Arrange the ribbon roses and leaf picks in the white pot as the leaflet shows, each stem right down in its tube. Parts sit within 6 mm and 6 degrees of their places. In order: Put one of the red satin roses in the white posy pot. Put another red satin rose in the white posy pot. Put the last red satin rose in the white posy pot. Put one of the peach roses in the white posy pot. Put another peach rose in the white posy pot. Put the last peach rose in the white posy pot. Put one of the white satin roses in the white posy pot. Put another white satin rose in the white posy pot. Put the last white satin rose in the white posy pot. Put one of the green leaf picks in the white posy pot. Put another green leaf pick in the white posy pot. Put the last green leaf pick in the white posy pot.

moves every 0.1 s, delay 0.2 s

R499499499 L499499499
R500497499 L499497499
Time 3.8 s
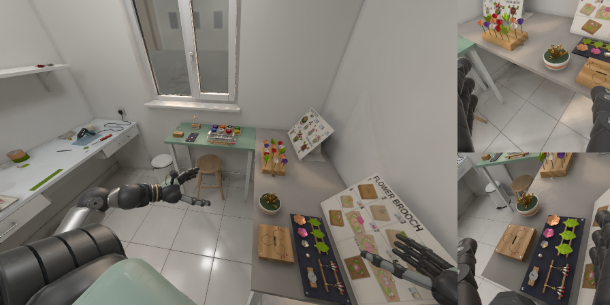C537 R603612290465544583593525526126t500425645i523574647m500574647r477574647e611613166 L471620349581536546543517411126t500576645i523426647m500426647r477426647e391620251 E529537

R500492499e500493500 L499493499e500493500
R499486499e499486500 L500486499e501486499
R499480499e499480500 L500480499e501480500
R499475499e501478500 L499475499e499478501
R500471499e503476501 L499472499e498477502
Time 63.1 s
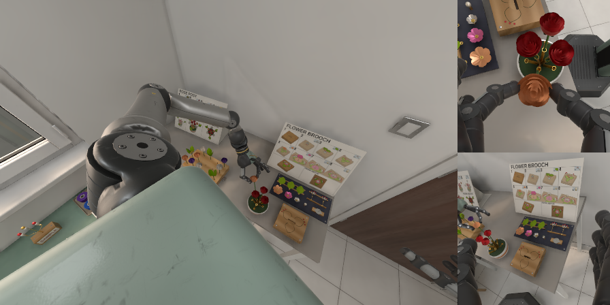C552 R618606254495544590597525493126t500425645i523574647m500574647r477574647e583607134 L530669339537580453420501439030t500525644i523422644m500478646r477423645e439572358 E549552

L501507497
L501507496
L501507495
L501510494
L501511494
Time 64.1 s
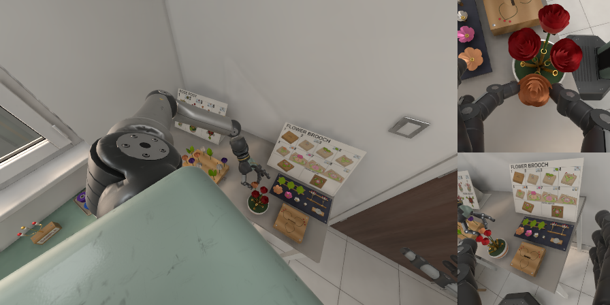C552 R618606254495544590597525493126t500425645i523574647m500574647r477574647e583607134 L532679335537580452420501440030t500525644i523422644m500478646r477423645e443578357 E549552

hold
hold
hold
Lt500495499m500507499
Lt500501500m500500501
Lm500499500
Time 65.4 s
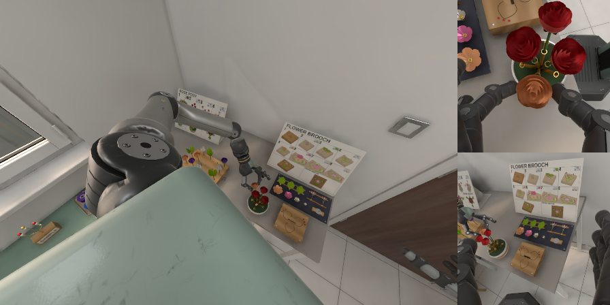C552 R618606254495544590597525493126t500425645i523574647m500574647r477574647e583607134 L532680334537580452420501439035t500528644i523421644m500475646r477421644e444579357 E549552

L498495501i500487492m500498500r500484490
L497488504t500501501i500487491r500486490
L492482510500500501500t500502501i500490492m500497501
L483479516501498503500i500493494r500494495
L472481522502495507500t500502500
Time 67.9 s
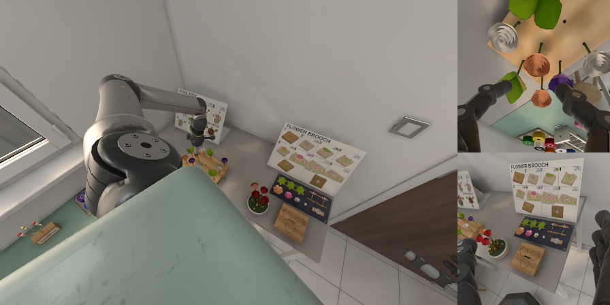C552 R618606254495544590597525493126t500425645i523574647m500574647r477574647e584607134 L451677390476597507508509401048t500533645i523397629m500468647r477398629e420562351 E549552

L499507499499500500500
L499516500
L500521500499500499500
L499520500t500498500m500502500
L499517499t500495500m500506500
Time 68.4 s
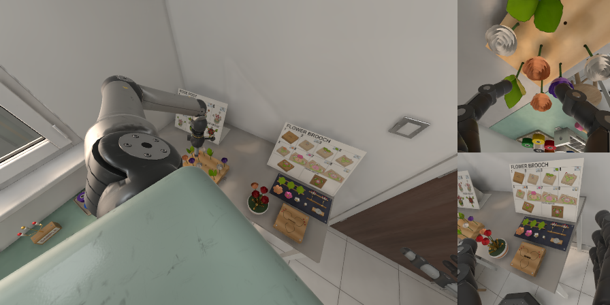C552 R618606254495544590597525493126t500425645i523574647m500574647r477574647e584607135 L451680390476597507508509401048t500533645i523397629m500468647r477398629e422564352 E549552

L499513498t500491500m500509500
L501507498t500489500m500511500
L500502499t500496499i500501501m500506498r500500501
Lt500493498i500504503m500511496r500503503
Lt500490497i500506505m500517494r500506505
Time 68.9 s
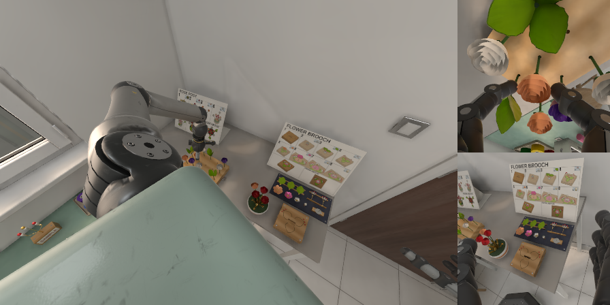C552 R618606254495544590597524493126t500425645i523574647m500574647r477574647e584607134 L451689390477597506509508401036t500528645i523397629m500474647r477398629e425568352 E549552

Lt500489497i500506505r500506505
Lt500489497i500506505r500506505
L500498499i500506505r500506505
L499490499i500507505r500507505
L499480499i500507504r500507505
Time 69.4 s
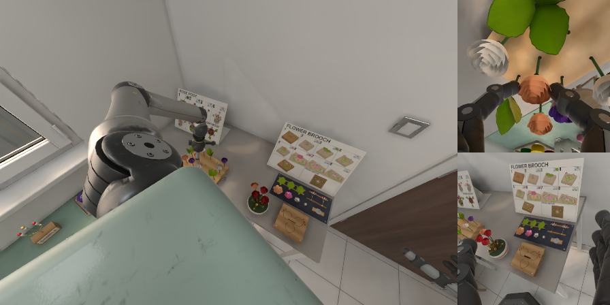C552 R618606254495544590597525493126t500425645i523574647m500574647r477574647e584607134 L451689390477597506509509401030t500526645i523404634m500478646r477404634e425568352 E549552

L500471499i500507504r500504503
L504466497i500507504r500504502
L518466489499502500500i500507504r500501501
L533468482498506500500i500507504
L544475480496516501500i500506503r500502501
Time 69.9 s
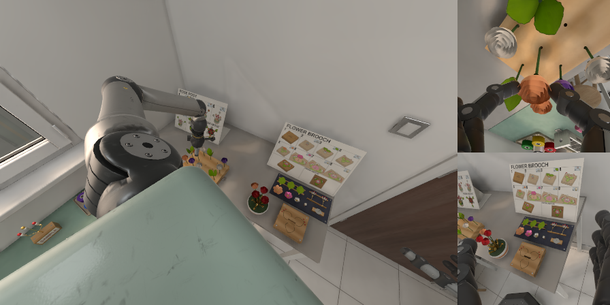C552 R618606254495544590597524493126t500425645i523574647m500574647r477574647e584607134 L452678390477597507509509401030t500525645i523414641m500477646r477412640e421563351 E549552

L549481481493526501500r500501500
L549485485492530501500
L547488489492531500500r500502501e533505514
L547490491492532500500r500505502e537499515
L547490493492532500500e537494514
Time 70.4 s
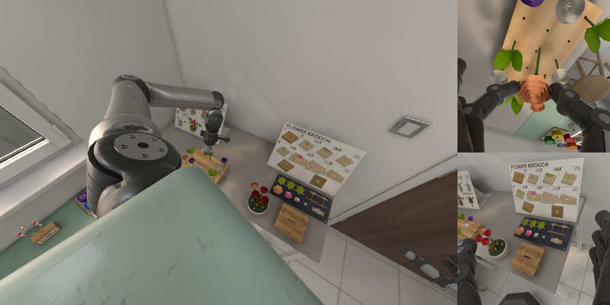C552 R618606254495544590597525493126t500425645i523574647m500574647r477574647e584607135 L474666381479598505474500403030t500525645i523421645m500477646r477414641e428565355 E549552

L545491495493532499500r500504502e539491513
L545492497493533499500i500501500r500504502e539487511
L543493497493532499500e540483509
L543493496494532499500e542480507
L542493495494532499500e544481505
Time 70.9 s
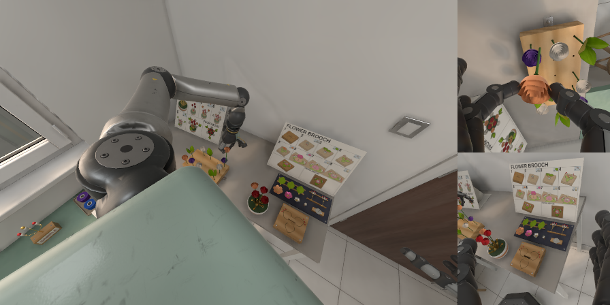C552 R618606254495544590597525493126t500425645i523574647m500574647r477574647e583607134 L500661378482598503423488437030t500525645i523422645m500477646r477419644e448561362 E549552

L540494495494533499500e542482502
L538494494494532498500
L538494492494533498500
L536496489495533499500
L534497487495533499500
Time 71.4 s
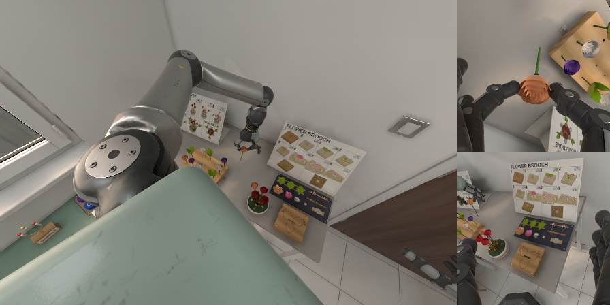C552 R618606254495544590597525493126t500425645i523574647m500574647r477574647e583607134 L522658376486599501401486494030t500525645i523423645m500477646r477422645e469552364 E549552

L532497484495533499500
L530498480494532499500e531496493
L528499475494533499500e530496492
L525500471494532499500e528496492
L522501464494532499500
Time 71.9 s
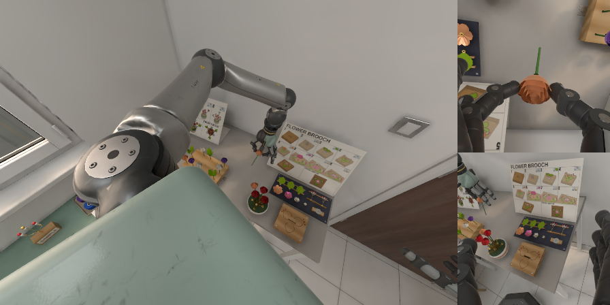C552 R618606254495544590597525493126t500425645i523574647m500574647r477574647e583607134 L541657368487599499417490555030t500525645i523423645m500477646r477422645e486550361 E549552

L520502459494532500500
L517505452493532501500
L515506447493531501500
L512508444493528500500
L509511443493524500500e528504484
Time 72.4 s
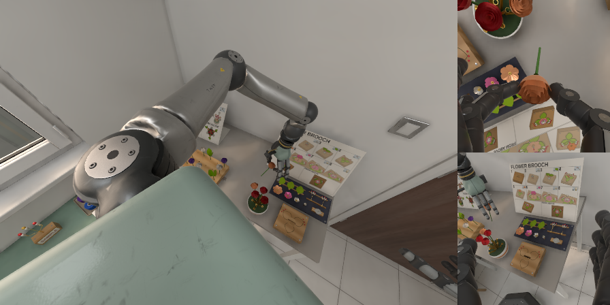C552 R618607254495544590597525493126t500425645i523574647m500574647r477574647e583607134 L554659348485599495463499593030t500525645i523423645m500477646r477422645e501550356 E549552

L507515450495518501500e529509483
L504517462497511501500e523512485
L499517479498505500500e511515493
L495514492e501515499
L495507499499500500500e500509500
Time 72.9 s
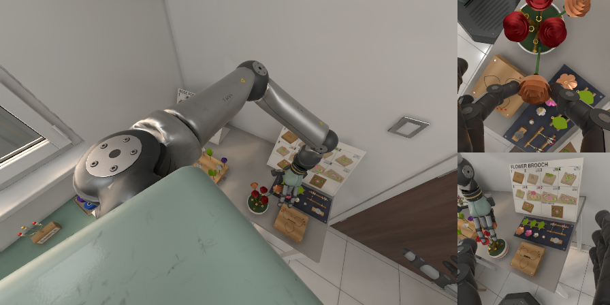C552 R618606254495544590597525493126t500425645i523574647m500574647r477574647e583607135 L559665321481598492502509600030t500525645i523423645m500477646r477422645e514553348 E549552

L496502501e500505500
hold
hold
hold
hold
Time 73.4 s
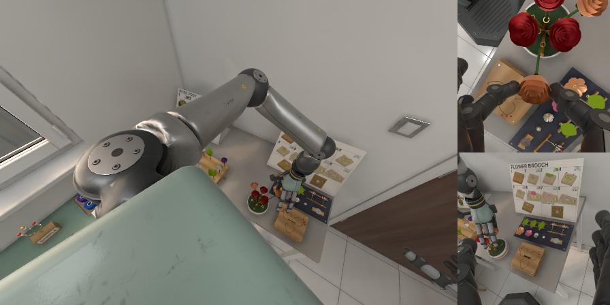C552 R618606254495544590597525493126t500425645i523574647m500574647r477574647e583607134 L558669319480598491503510599030t500525645i523423645m500477646r477422645e514557348 E549552

L498500501
hold
hold
hold
L497503501501500500500
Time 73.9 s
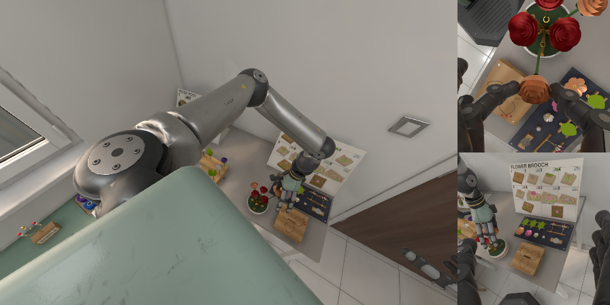C552 R618606254495544590597525493126t500425645i523574647m500574647r477574647e583607135 L558669319480598491503510599030t500525645i523423645m500477646r477422645e514557348 E549552

L496506502502501500500
L495507501
L495506501501500499500
L495506501
L495507500
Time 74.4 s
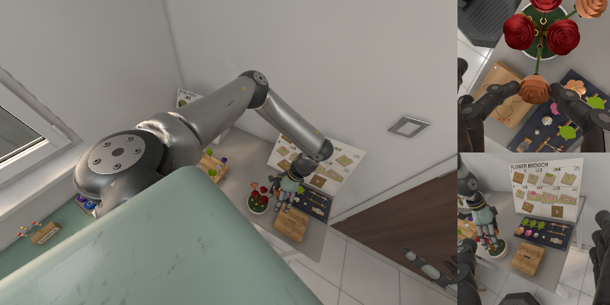C552 R618606254495544590597525493126t500425645i523574647m500574647r477574647e583607135 L556672320480598493504508600030t500525645i523423645m500477646r477422645e514558348 E549552

L494510500500500500500
L493511501
L493510501
L494508501
L495507500t500488496m500514496
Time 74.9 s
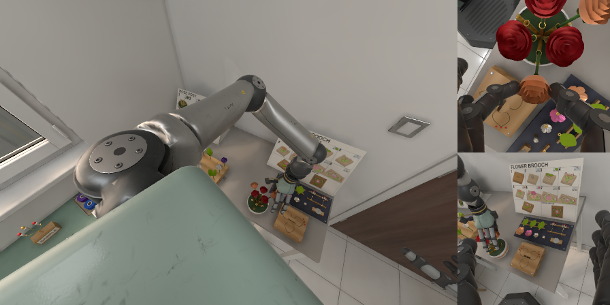C552 R618606254495544590597525493126t500425645i523574647m500574647r477574647e583607135 L554677320480598493504508600030t500525645i523423645m500477646r477422645e513561348 E549552

L496506500
hold
L497502500
hold
hold
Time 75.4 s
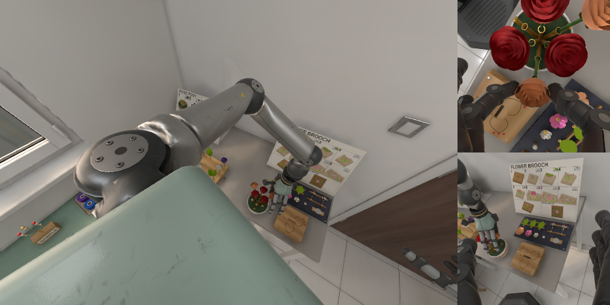C552 R618606254495544590597525493126t500425645i523574647m500574647r477574647e583607135 L553680320480598493504508600029t500524644i523423645m500477646r477422645e512564348 E549552

Lt500495499m500508498
Lt500501500m500501500
Lm500499500
Lt500501500
Lt500501500m500499500
Lt500501500i500498499m500499500r500498499
Lt500505500i500497499m500495500r500497499
Lt500506500i500486493m500495500r500487493
Li500483491r500485491
Lt500503501i500484490r500483489
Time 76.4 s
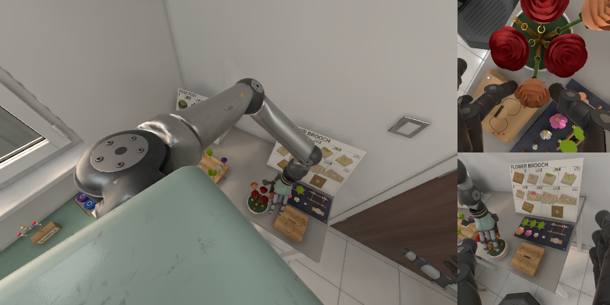C552 R618606254495544590597525493126t500425645i523574647m500574647r477574647e583607135 L553680320481598493504508600035t500526644i523421644m500474647r477420644e512564348 E549552

Li500489492r500488491
Lr500492493
L501495500t500501500i500494494r500495496
L504487500i500496496
L500481503500501500500i500496497
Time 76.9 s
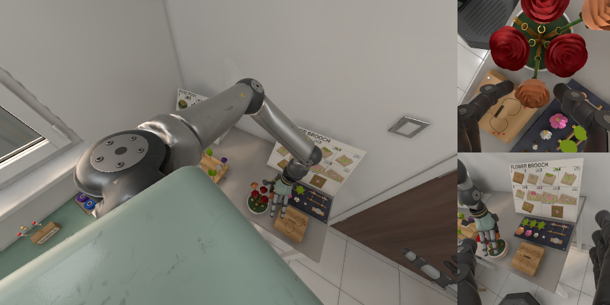C552 R618606254495544590597525493126t500425645i523574647m500574647r477574647e583607135 L553680320481598493504508600044t500532645i523403634m500470647r477402633e512564348 E549552

L488478509500502500500i500498498
L472479518500505499500t500502500i500496496m500498500
L456485525500509499500i500498498e465480521
L446490528500513499500t500501500
L444493529500516499500
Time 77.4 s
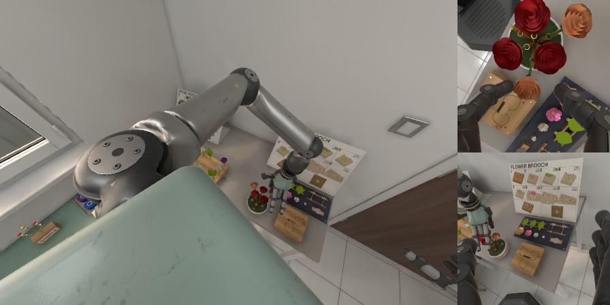C552 R617606254495544590597525493126t500425645i523574647m500574647r477574647e582607135 L548671324481598494508508599045t500533645i523399630m500469647r477397629e506557353 E549552

L445495528500517499500e446499518
L446496528500518499500
L445498528500518500500
L445498528501519500500e441502505
L444499528501520500500e437504501
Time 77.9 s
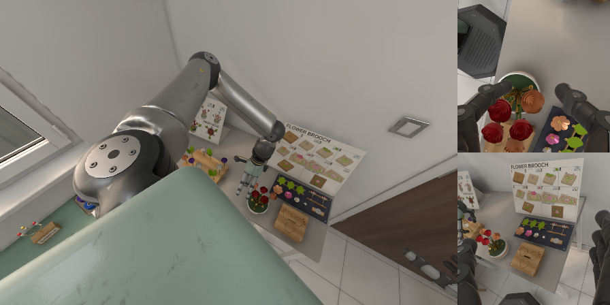C552 R618606254495544590597525493126t500425645i523574647m500574647r477574647e583607134 L520667340482598499537507593048t500533645i523397629m500468647r477398629e478552363 E549552

Re501500501 L444499527501521500500e437505495
L445500527501521501500e437506489
L444501527501521501500e435508483
L444501528502520501500e439507477
L445502527502520502500e443506474
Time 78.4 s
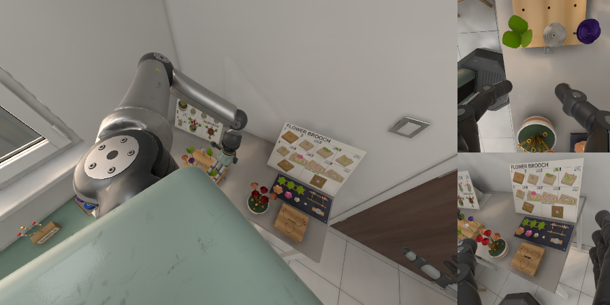C552 R618606254495544590597525493126t500425645i523574647m500574647r477574647e583607135 L491667355483598506568507573048t500533645i523397629m500468647r477398629e444554361 E549552

L446503527501519502500
L444504527501519502500
L446505528502518502500
L445507527502516502500
L448508525501514502500
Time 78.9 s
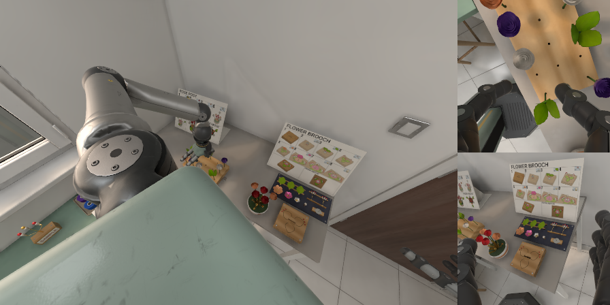C552 R618606254495544590597525493126t500425645i523574647m500574647r477574647e584607135 L461669371484598514590508544048t500533645i523397629m500468647r477398629e413556347 E549552

L453510522501512502500
L465511518501508501500
L477512511
L489509505501501500500
L496504501
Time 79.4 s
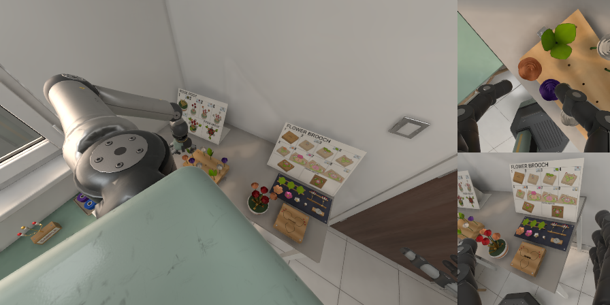C552 R618606254495544590597524493126t500425645i523574647m500574647r477574647e584607135 L435674384485597518597511522048t500533645i523397629m500468647r477398629e401555336 E549552

hold
hold
hold
hold
L501499498
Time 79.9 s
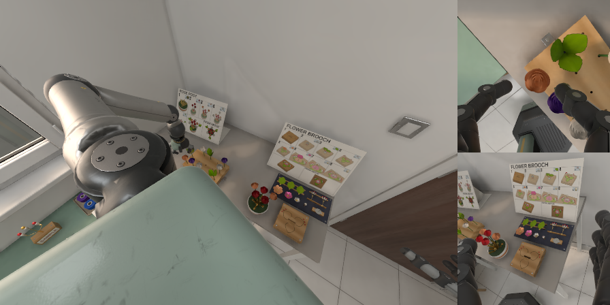C552 R618606254495544590597525493126t500425645i523574647m500574647r477574647e584607135 L432677386485597519597511521048t500533645i523397629m500468647r477398629e401555336 E549552

L502499497
hold
hold
hold
L499507498501500501500
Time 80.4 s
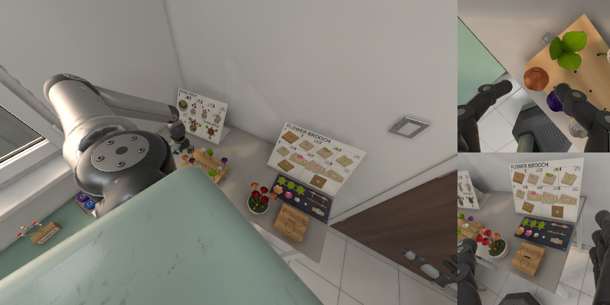C552 R618606254495544590597525493126t500425645i523574647m500574647r477574647e584607135 L433677385485597519597511521048t500533645i523397629m500468647r477398629e401555336 E549552

L500516498502500501500
L501520498502500501500
L500521499t500498500m500502500
L499519499t500495500m500505500
L500514499t500491500m500509500
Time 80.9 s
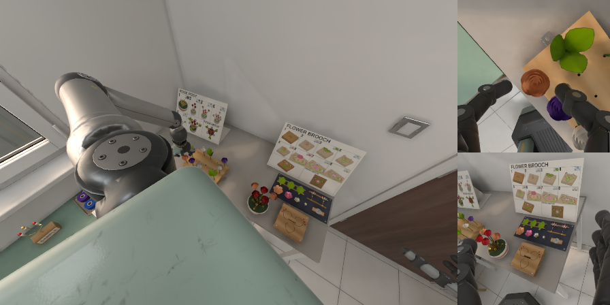C552 R618606254495544590597525493126t500425645i523574647m500574647r477574647e584607135 L433684385484596521597512521048t500533645i523397629m500468647r477398629e405556340 E549552

L500507499501500500500t500489500m500511500
L499502498t500497499i500501501m500505499
Lt500494498i500505504m500510497r500502502
Lt500491497i500506505m500516495r500506505
Lt500489497i500506505m500515495r500508506
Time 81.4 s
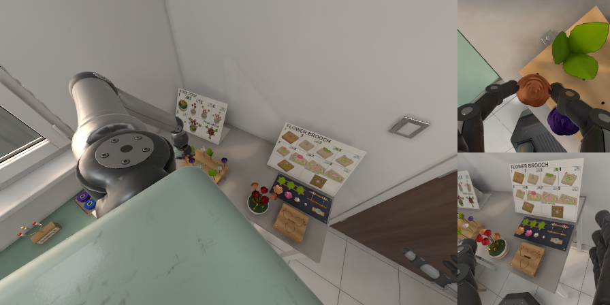C552 R618606254495544590597524493126t500425645i523574647m500574647r477574647e584607135 L433689385484596522597512521032t500526645i523398629m500476647r477398629e409557344 E549552

Lt500489497i500506505m500515495r500507506
L500498499i500506505r500506505
L500490499i500507505r500507504
L500481499i500507504
L500472498499500500500i500506504r500503502
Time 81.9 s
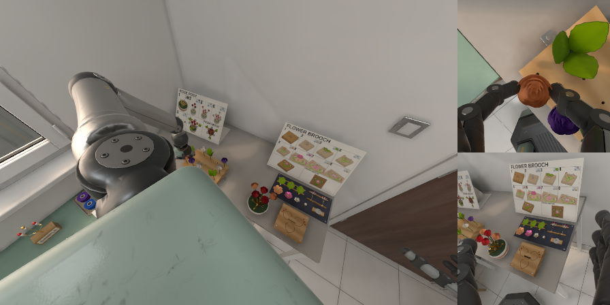C552 R618606254495544590597525493126t500425645i523574647m500574647r477574647e584607135 L433689385484596522597512521030t500525644i523407637m500478646r477406637e409557343 E549552

L501465496496499500500i500507504
L508461490489496499500i500507504
L516461483481491498500i500504502r500497498
L524466476478482497500i500503502
L532474470479475497500i500503501
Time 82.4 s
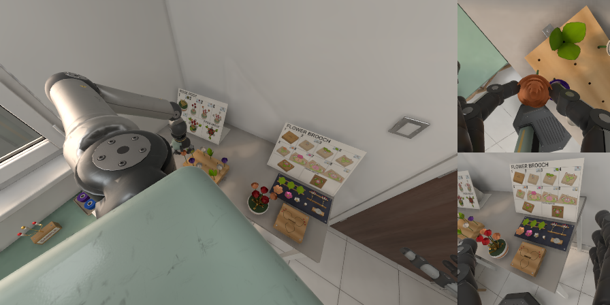C552 R618606254495544590597524493126t500425645i523574647m500574647r477574647e584607135 L435672382484598511596513524030t500525644i523417643m500478646r477414642e402555337 E549552

L537481465485472499500
L539485462490470501500
L541488459495467502500i500502501
L542491460500467502500
L542493461504468501500
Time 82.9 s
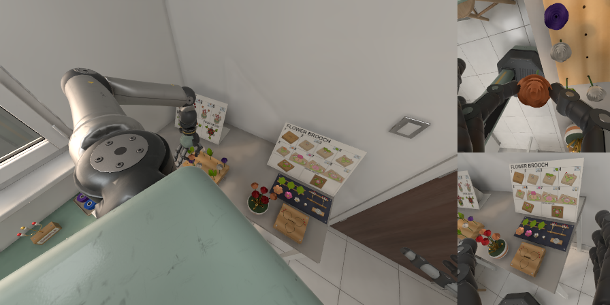C552 R618606254495544590597524493126t500425645i523574647m500574647r477574647e584607134 L454660364492597478575521563030t500525644i523421644m500478646r477414642e407555342 E549552

L541495463507468501500
L541496463509468500500
L541497463509468499500
L542498462510468498500
L542500462510468497500
